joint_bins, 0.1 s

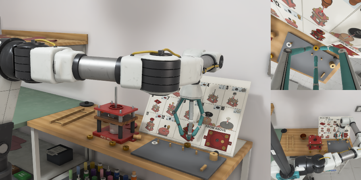R joints 92 83 -88 85 -90 90 -84, 469 -544 62, 0 0 -100, -8 -100 0, 37, tips 0 -25 200, 22 12 199, -22 13 199. Torso joints 328. Base. Camera -531 -906 471, 83 50 -22, 52 -85 2

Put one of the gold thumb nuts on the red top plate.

125 128 127 128 128 123 128 55 128 128 128 128 128 128 128 128 128 128 128 128 128
